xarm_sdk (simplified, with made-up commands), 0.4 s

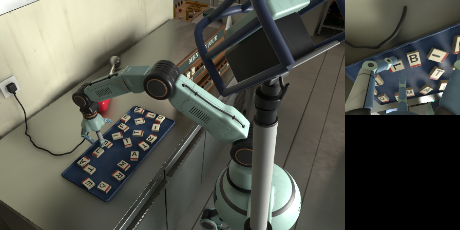R 605 -17 52, 0 -1 -100, -91 -42 1, 98, tips 0 -23 147, 98 57 127, -31 18 147. Base. Camera 24 723 971, 22 -72 -66, -96 -29 -1
arm.set_servo_cartesian([605.2, -16.9, 52.0, 179.7, -0.3, -65.0])
arm.set_gripper_position(588)
arm.move_thumb(0.0, -22.6, 146.9)
arm.move_index(97.6, 56.6, 126.5)
arm.move_middle(-31.1, 18.2, 146.8)
base.move(0.0, 0.0, 0.0)

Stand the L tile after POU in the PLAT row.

arm.set_servo_cartesian([598.7, -14.0, 51.8, 179.6, 0.3, -65.0])
arm.set_gripper_position(589)
arm.move_thumb(0.0, -22.4, 146.9)
arm.move_index(97.4, 56.2, 126.0)
arm.move_middle(-30.8, 18.1, 146.9)
